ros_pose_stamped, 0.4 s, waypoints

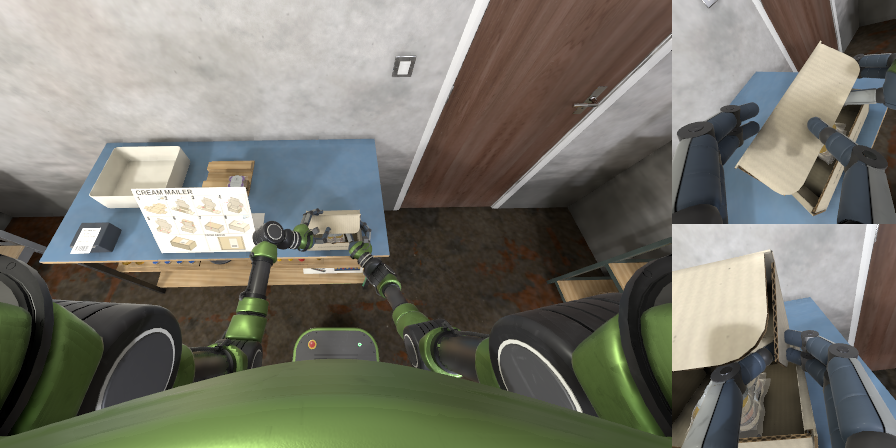R 566 -88 915, 99 4 -12, 3 -100 -8, 0, tips 0 -7 144, 12 7 144, -12 7 146. L 534 49 1001, 74 -54 -40, -67 -49 -57, 53, tips 0 35 145, 12 -35 146, -12 -35 147. Base. Head 0 62. Camera 96 0 1807, 47 0 -88, 0 -100 0
right_pose: {position: {x: 0.5658, y: -0.0878, z: 0.9150}, orientation: {x: -0.748, y: 0.015, z: -0.662, w: 0.041}}
right_gripper: {position: 0.0000}
right_thumb: {thumb_x: 0.0000, thumb_y: -0.0072, thumb_z: 0.1444}
right_index: {index_x: 0.0115, index_y: 0.0073, index_z: 0.1444}
right_middle: {middle_x: -0.0115, middle_y: 0.0069, middle_z: 0.1456}
left_pose: {position: {x: 0.5335, y: 0.0491, z: 1.0006}, orientation: {x: -0.667, y: 0.507, z: -0.545, w: 0.010}}
left_gripper: {position: 0.0527}
left_thumb: {thumb_x: 0.0000, thumb_y: 0.0349, thumb_z: 0.1450}
left_index: {index_x: 0.0115, index_y: -0.0351, index_z: 0.1463}
left_middle: {middle_x: -0.0115, middle_y: -0.0347, middle_z: 0.1467}
base: {forward: 0.0000, left: 0.0000, turn_left: 0.000}
head: {pan: 0.001, tilt: 1.081}

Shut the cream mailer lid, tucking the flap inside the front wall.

right_pose: {position: {x: 0.5664, y: -0.0876, z: 0.9152}, orientation: {x: -0.747, y: 0.015, z: -0.663, w: 0.043}}
right_thumb: {thumb_x: 0.0000, thumb_y: 0.0133, thumb_z: 0.1328}
right_index: {index_x: 0.0115, index_y: -0.0051, index_z: 0.1386}
right_middle: {middle_x: -0.0115, middle_y: -0.0102, middle_z: 0.1376}
left_pose: {position: {x: 0.5452, y: 0.0457, z: 0.9841}, orientation: {x: -0.632, y: 0.559, z: -0.536, w: -0.016}}
left_gripper: {position: 0.0553}
left_thumb: {thumb_x: 0.0000, thumb_y: 0.0369, thumb_z: 0.1457}
left_index: {index_x: 0.0115, index_y: -0.0358, index_z: 0.1461}
left_middle: {middle_x: -0.0115, middle_y: -0.0346, middle_z: 0.1467}
base: {forward: 0.0001, left: -0.0001, turn_left: 0.000}
